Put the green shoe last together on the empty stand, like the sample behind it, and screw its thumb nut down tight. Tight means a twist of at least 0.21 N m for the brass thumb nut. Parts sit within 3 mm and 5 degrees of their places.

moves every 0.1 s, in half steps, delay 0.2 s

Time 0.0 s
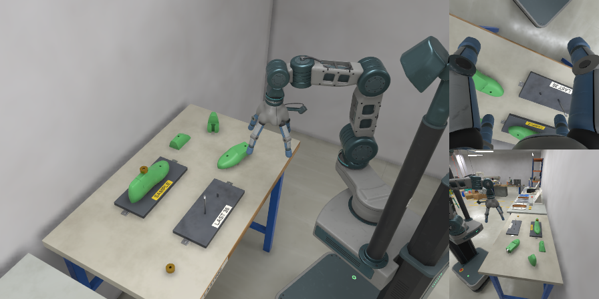C541 R543723523500600500423500437160t500407658i593500658m500593658r407500658e615658522

hold
B505500504
B517500514
B532501528
B544502539
B551502545
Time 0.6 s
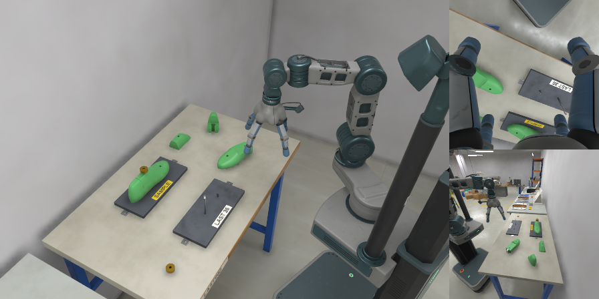C541 R540722523500600500424500435160t500407658i593500658m500593658r407500658e612658524

R498500498 B553502545
B550502543
B541502535
B528501523
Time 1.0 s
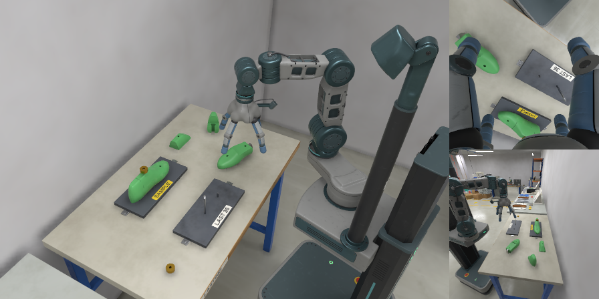C541 R516723526500600500434500425160t500407658i593500658m500593658r407500658e591658535

R504498500 B513500508
R504498502
hold
hold
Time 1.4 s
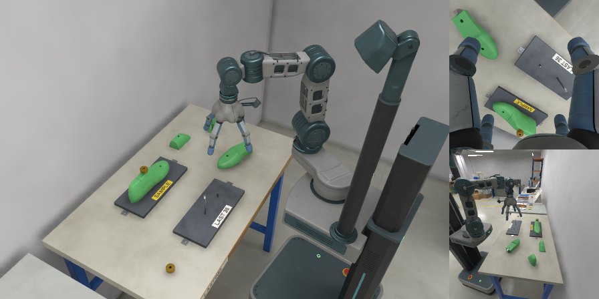C541 R506723526500600500439500421160t500407658i593500658m500593658r407500658e577658540

hold
R504512516500494500500t500511500i490500500m500490500r510500500
R508526533500486500500t500512500i488500500m500488500r512500500
R511546559500478500500t500511500i489500500m500489500r511500500
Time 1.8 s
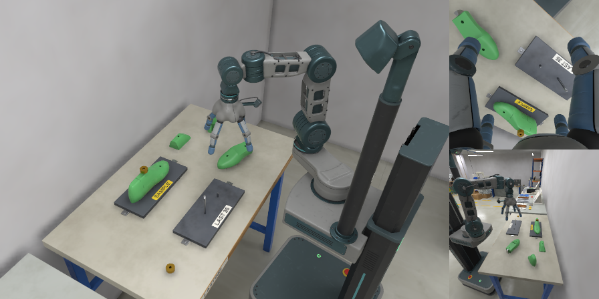C541 R507723526500600500439500421160t500407658i593500658m500593658r407500658e577658541

R515560577500472500500t500510499i490500499m500490499r510500499
R518570589500466500500t500507500i493500500m500493500r507500500
R518576593500464500500t500509501i487500502m500487502r513500502
R518584593500464502500t500503500i497500500m500497500r503500500
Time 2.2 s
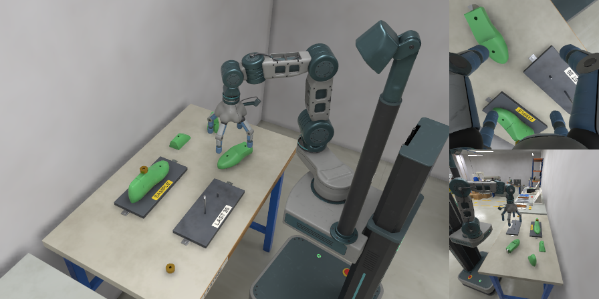C541 R509734539500600500454500411137t500423658i579500658m500579658r421500658e580658543

R518588589500464502500t500506501i491500501m500491501r509500501
R517588577502464502500t500519500i471500499m500471499r529500499
R513586561502468502500t500504500i495500500m500495500r505500500
R508572537502480500500t500495499i507500499m500507499r493500499
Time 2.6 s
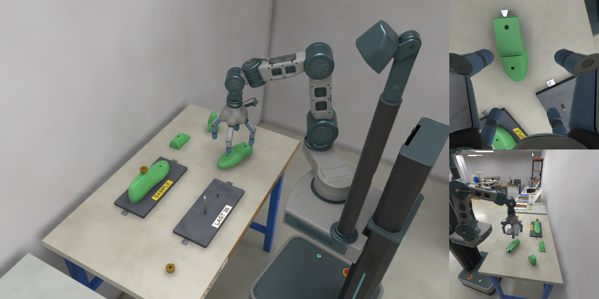C541 R513749556500600499476499403125t500428658i572500659m500572659r428500659e580659548

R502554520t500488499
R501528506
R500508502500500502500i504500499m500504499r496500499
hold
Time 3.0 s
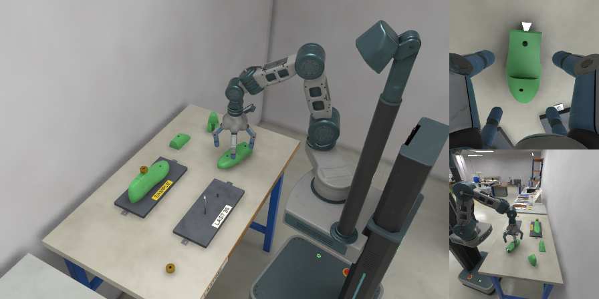C541 R515766566501600499492500400122t500429658i570500658m500570658r430500658e574662551

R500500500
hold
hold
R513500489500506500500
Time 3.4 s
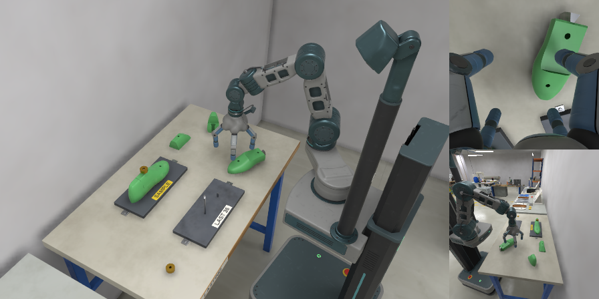C541 R515766566500600499492499400125t500428658i572500658m500572658r428500658e574662552

R530500477500512500500
R549498466502518500500
R558498459500520500500
R552500462500520500500
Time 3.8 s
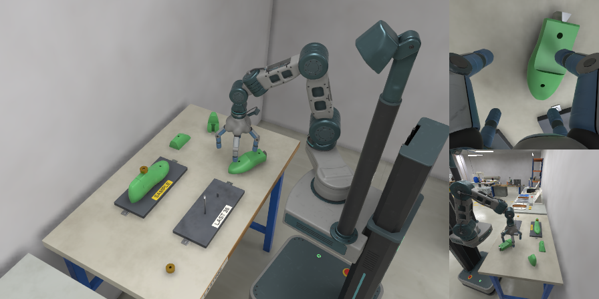C541 R519766562500600500486500401125t500428658i572500658m500572658r428500658e577661551

R539500471500514498500
R521500486500508498500
hold
hold
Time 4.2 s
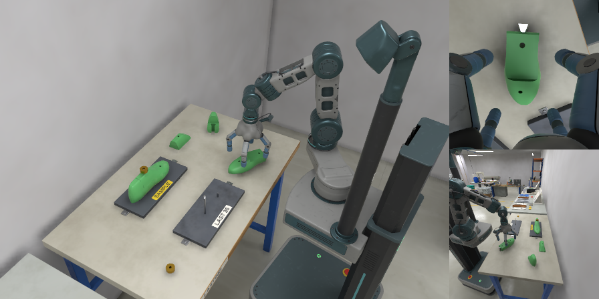C541 R529766555500600501474501403125t500428658i572500658m500572658r428500658e586659548

hold
R496512502498498500500t500505500i496500500m500496500r504500500
R492528505498496500500
R492542505500494500500i496500500m500496500r504500500
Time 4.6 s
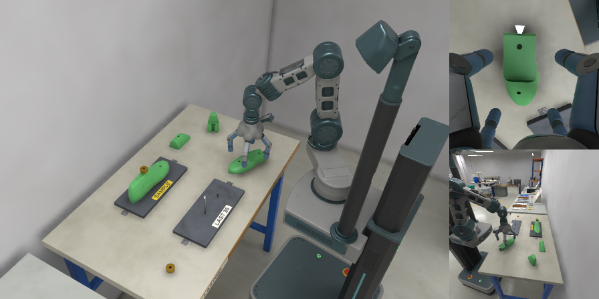C541 R529766555500600500474500404125t500428658i572500658m500572658r428500658e587659548

R494550503500494500500t500505500i495500500m500495500r504500500
R496544502t500505500r504500500
R498534502i495500500m500495500r505500500
R500524500t500505500i495500500m500495500r505500500
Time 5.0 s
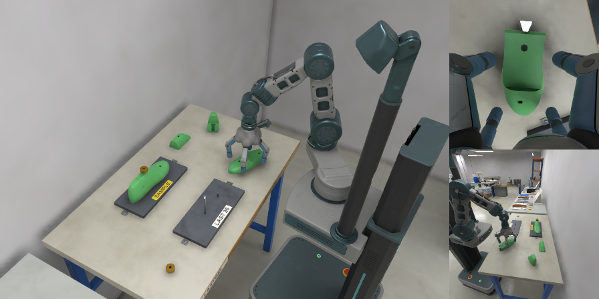C541 R528775556501600499477500403114t500434658i567500658m500567658r432500658e580660549

R500520500t500505500i495500500m500495500r505500500
Rt500505500i495500500m500495500r505500500
Rt500505500i495500500m500495500r505500500
R500500500t500505500i495500500m500495500r505500500
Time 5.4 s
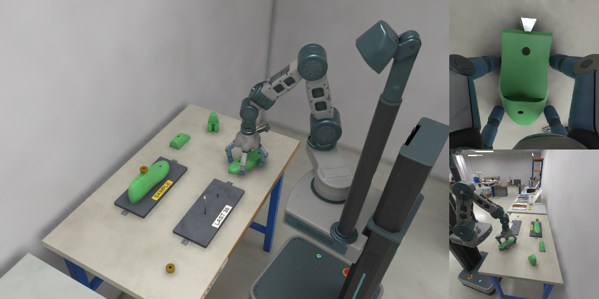C541 R527780556500600499477500403103t500440658i562500658m500562658r438500658e575661550

Rt500505500i495500500m500500499r505500500
Rt500505500i495500500m500501500r499500500
Rt500501500i495500500r499500500
Rt500499500i495500500
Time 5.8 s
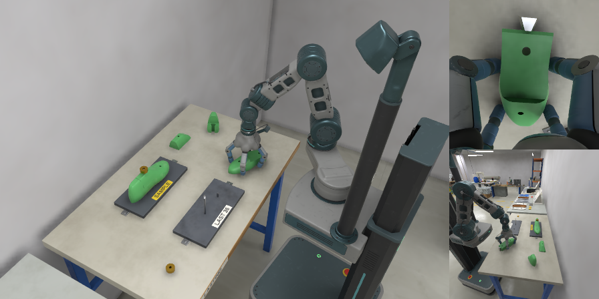C541 R527781556500600499477500403096t500445658i557500658m500560657r441500658e575662550

Ri499500500
Rt500509498i489500498m500487499r512500499
Rt500518497i476500495m500475497r525500497
Rt500523495i467500491m500466493r535500493
Rm500467493
hold
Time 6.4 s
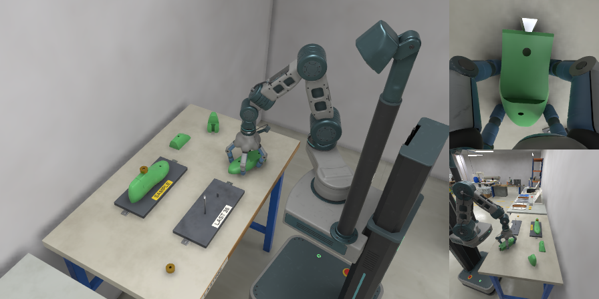C541 R527781556500600499477499403091t500448657i552500657m500558657r443500658e575662550

hold
R500484498
R498466496502502500500
R493448491502512500500
R488436483500528500500
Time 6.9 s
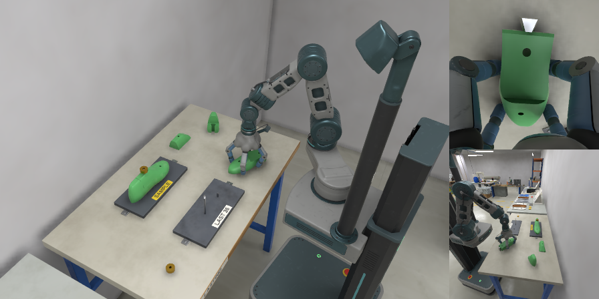C541 R527780556500600499477499403091t500448657i551500657m500558657r443500658e576661550

R481436470500552500500
R475442458500574498500
R468454447500582498500
R463464442500584500500
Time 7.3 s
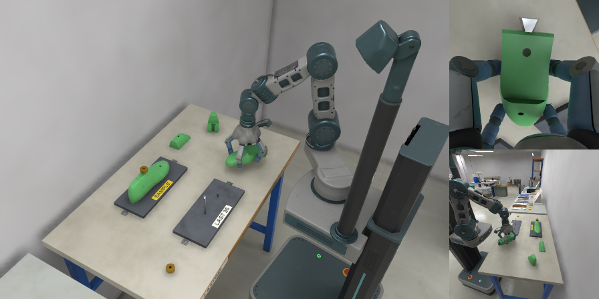C541 R525768553499600500457500410091t500448657i551500657m500558657r443500658e583659547

R463472438500584500500
R461474436498584500500
R461476436498584500500e468504487
R461474436500584500500
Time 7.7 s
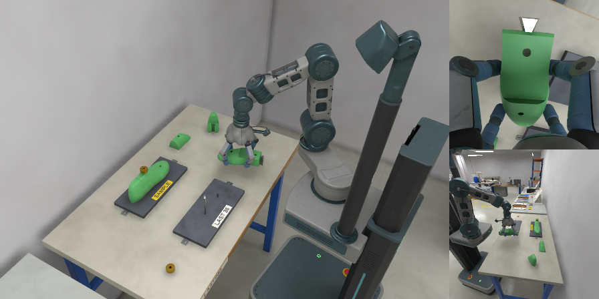C541 R518760541500600501413500452091t500448657i551500657m500558657r443500658e580658544

R463474438500584500500
R461476436498584500500
R461476436498584500500
R463476438500584502500
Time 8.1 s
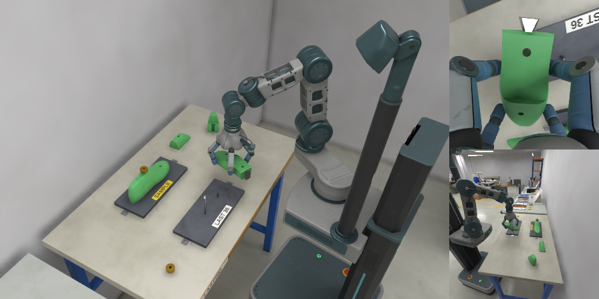C541 R509754527500600501401500512091t500448657i551500657m500558657r443500658e573659540

R463476436500582502500
R463480438498580500500
R466486443498572500500
R471496453500560502500
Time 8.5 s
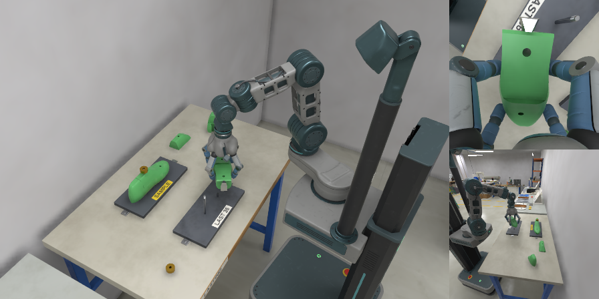C541 R501750514500600501426499568091t500448657i551500657m500558657r443500658e565659534

R482506468500538502500
R490514483498518502500
R495510494498506500500
R500502498
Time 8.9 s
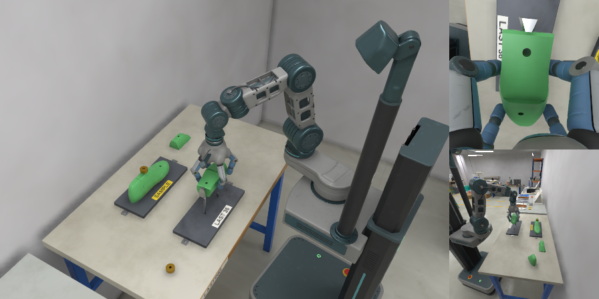C541 R495749503500600501462499592091t500448657i551500657m500558657r443500658e558660528

hold
hold
hold
hold
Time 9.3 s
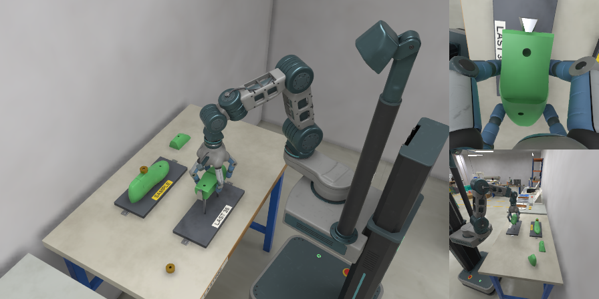C541 R494751502500600500465500593091t500448657i551500657m500558657r443500658e557660528

hold
R500498502
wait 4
R500500502502500500500
R500504502
R500506500
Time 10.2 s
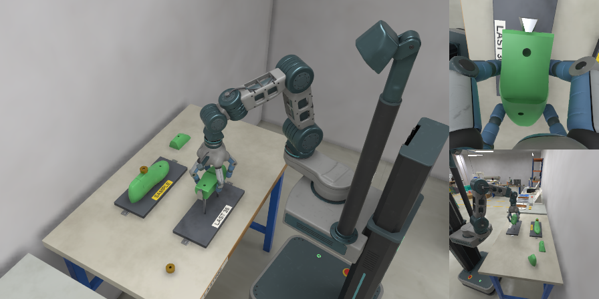C541 R494751503500600500464500593091t500448657i551500657m500558657r443500658e557660528

R500508500
R502508500i469501491m501467493r532501492
R502510500i469501491m501467493r532501492
R500510500i469501491m501467493r532501492
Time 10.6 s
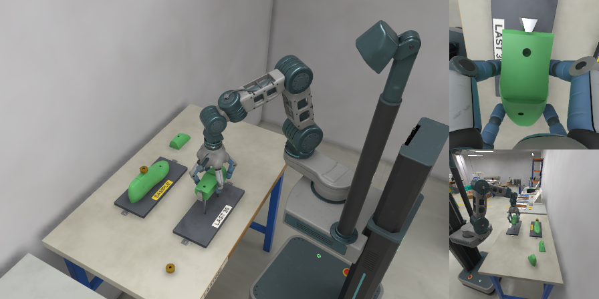C541 R494753503500600501464499593091t500448657i551500657m500558657r443500658e556661527

R500508500i469501491m501467492r532501492
R500508500i469501491m501467492r532501492
R500508500i469501491m501467492r532501492
R500508500i469501491m501468493r532501492
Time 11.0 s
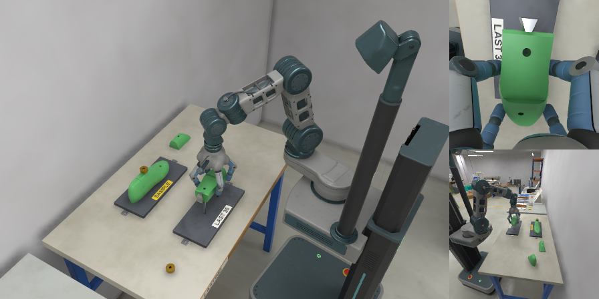C541 R494755503501600501464499593091t500448657i551500657m500558657r443500658e555661527

R502506500i469501491m501468493r532501492
R502502500i469501491m502468493r532501492
Ri469501491m502468493r532501492
Ri469501491m502468493r532501492
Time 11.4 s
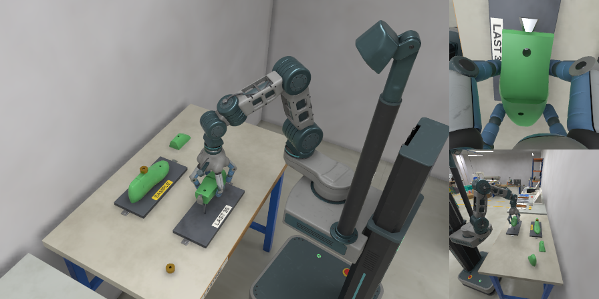C541 R494757503500600501464499593090t500448657i551500657m500558657r443500658e555661527

Ri469501491m502468493r532501492
R500506500i469501492m502468493r532501493
R500522500i469501492m502468493r532501493
R500538500i469501491m502468492r532501492
R500544500i469501491m502468492r532501492
R500544500i469501491m502468493r532501492e481514496
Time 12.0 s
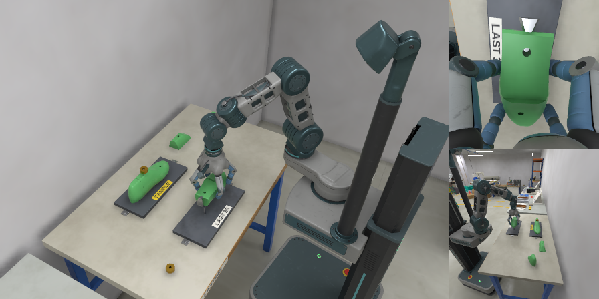C541 R494761503500600501464499593091t500448657i551500657m500558657r443500658e554661527

R502544500i469501491m502468493r532501492e481516496
R502538502i469501491m502468493r532501492
R500528500i469501491m502468493r532501492
R500524500i469501491m502468493r532501492
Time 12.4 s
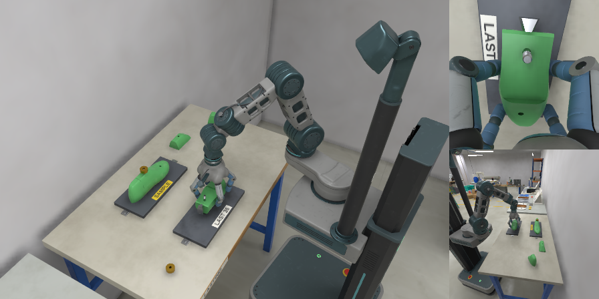C541 R494771503501600501464499593090t500448657i551500657m500558657r443500658e549664525

R500522500i469501491m502468493r532501492
R502516500i469501491m502468493r532501492
Ri469501491m502468493r532501492
Ri469501491m502468493r532501492
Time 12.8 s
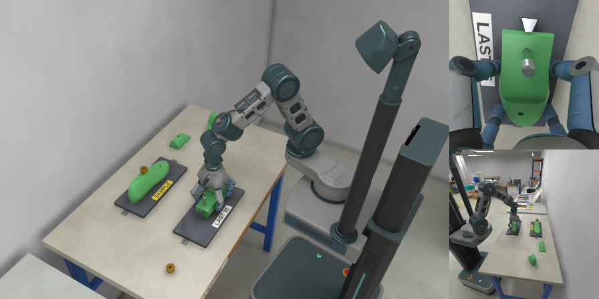C541 R494776503501600501464499593090t500448657i551500657m500558657r443500658e546666524

Ri469501492m502468493r532501493
R500498500i469501492m502468493r532501493
R500500500t500510498i484501497m501483498r517501497
R500498500t500499500i500500499m500500499r500500499
R500496500t500498500i502500500m500502500r498500500
R500494500t500496500i504500500m500504500r496500500
R500484502t500488500i512500500m500510500r490500500
R500470504t500486500i514500500m500512500r488500500
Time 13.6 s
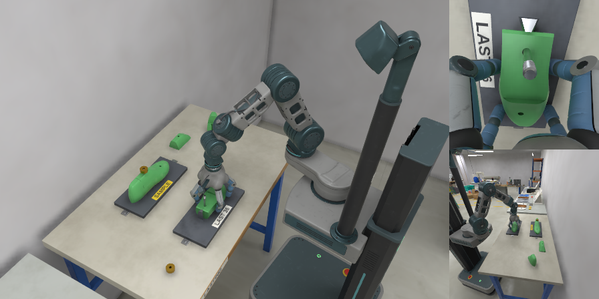C541 R494777503500600501464499593094t500446657i553500657m500560657r441500657e546666524

R500450514500504500500t500489500i512500500m500506500r494500500
R500426532500508500500t500497500i505500500m500499500r501500500
R499420561500516500500t500501500i501500500m500496500r503500500
R500432591502528500500i499500500
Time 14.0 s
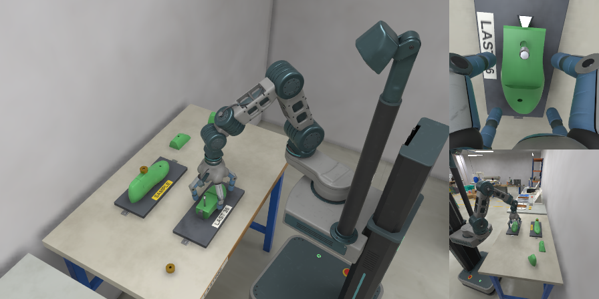C541 R494768505500600501466499594118t500432657i567500657m500570657r431500657e549664526

R499452613502536498500
R498472623500538498500
R498488627500538500500i499500500
R498498627500538500500
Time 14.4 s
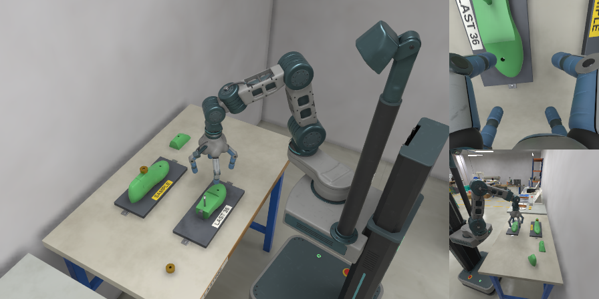C541 R494755525500600501486499599113t500434657i567500657m500566657r434500657e558661534

R498502627500536500500
R496502629502536500500
R498500629502538500500
R498500627500538502500e492516551
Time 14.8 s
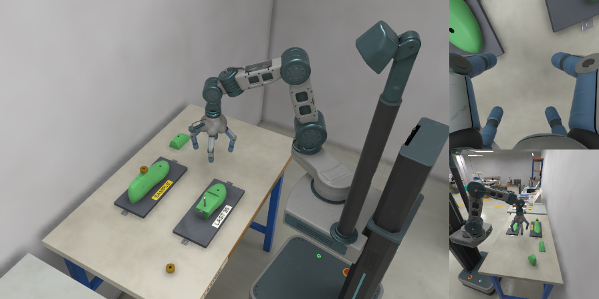C541 R494755552501600500514500599113t500434657i566500657m500566657r434500657e560662543

R498500627500536502500
R500502629502536500500
R496502627502536500500
R496502625500538502500
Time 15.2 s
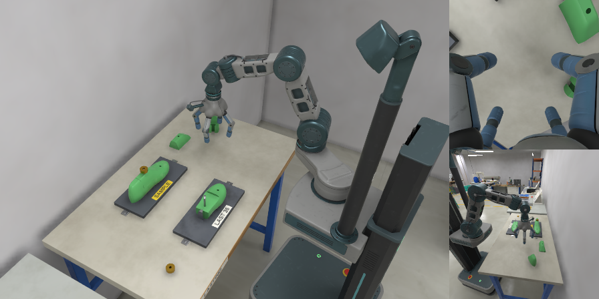C541 R494754579501600500540500592113t500434657i566500657m500566657r434500657e557665553

R500504623500536502500
R499508617502534502500
R497514595502528502500
R497518565502518500500
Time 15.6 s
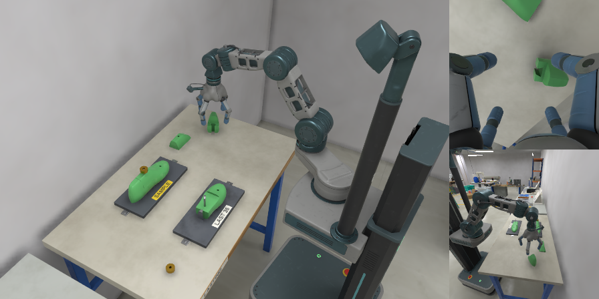C541 R493755606501600499563500577113t500434657i566500657m500566657r434500657e552672565

R498516536502508500500
hold
hold
R500500498
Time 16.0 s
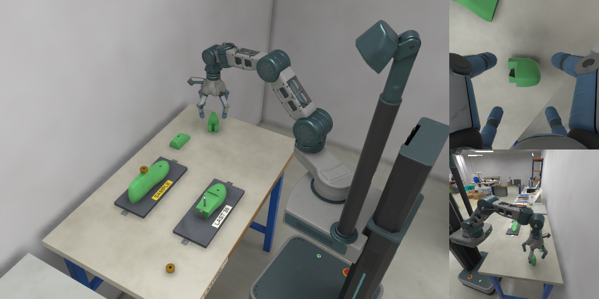C541 R493759619501600499572500569113t500434657i566500657m500566657r434500657e547679574

hold
R500500500
R500502500t500506500i495500500m500495500r505500500
R500514500
R500532500500502500500t500506500i495500500m500495500r505500500
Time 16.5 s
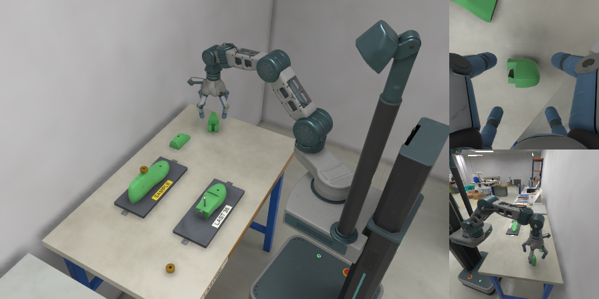C541 R493759619500600500572500570113t500434657i566500657m500566657r434500657e547679573

R500552500t500505500i495500500m500495500r505500500
R500562500t500505500i495500500m500495500r505500500
R500554500t500505500i495500500m500495500r505500500
R502542500t500505500i495500500m500495500r505500500
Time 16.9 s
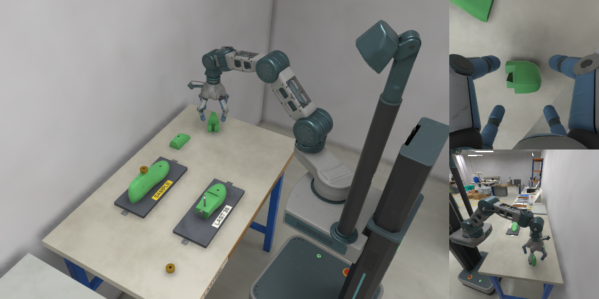C541 R493763619500600500572500569103t500440657i561500657m500561657r438500657e546680574

R500530500t500505500i495500500m500495500r505500500
R500524500t500505500i495500500m500495500r505500500e503512508
R500514500t500505500i495500500m500495500r505500500e505508506
Rt500505500i495500500m500495500r505500500
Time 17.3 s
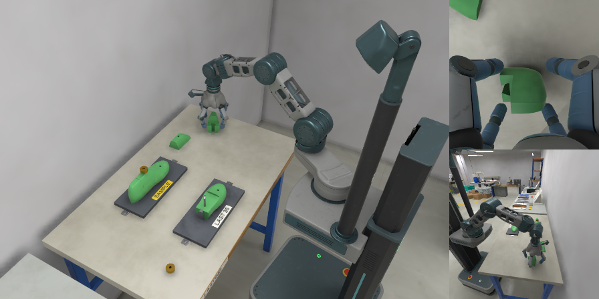C541 R493775619501600500572500569090t500447657i555500657m500555657r445500658e545683576

Rt500505500i495500500m500495500r505500500
Rt500499500i495500500m500495500r505500500
Ri495500500m500495500r500500499
R500500500i495500500m500495500
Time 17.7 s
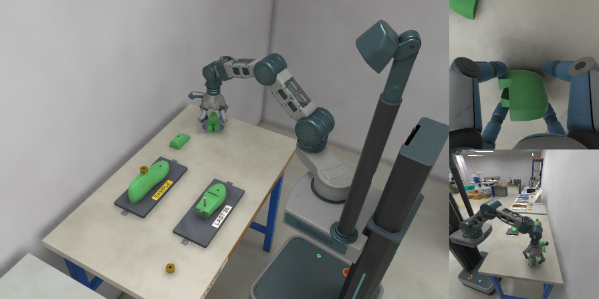C541 R493777619500600500572500569079t500452657i550500657m500550657r450500658e545684577

Ri495500500m500495500r499500500
Ri495500500m500495500
Ri495500500m500495500
Ri495500500m500495500
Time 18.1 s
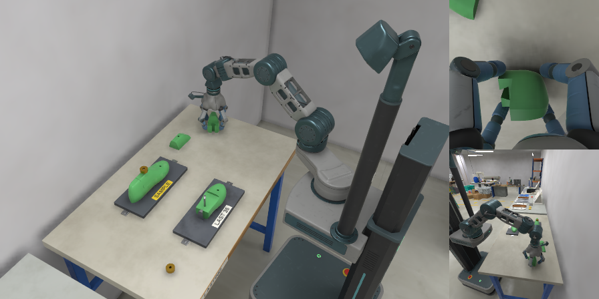C541 R493777619500600500572500569075t500450657i544500657m500545657r450500657e545684577

Ri495500500m500495500
Ri495500500m500495500
Ri495500500m500495500
Ri499500500m500499500
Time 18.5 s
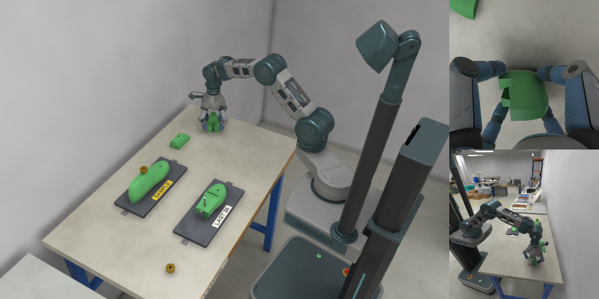C541 R493777619500600500572500569070t500450657i539500657m500539657r449500658e545684577

Rt500506499i492500497m500492497r509500498
Rt500511498i484500494m500484494r518500496
Rt500515496i478500491m500478491r524500494
Rt500513497r521500495
Ri479500492
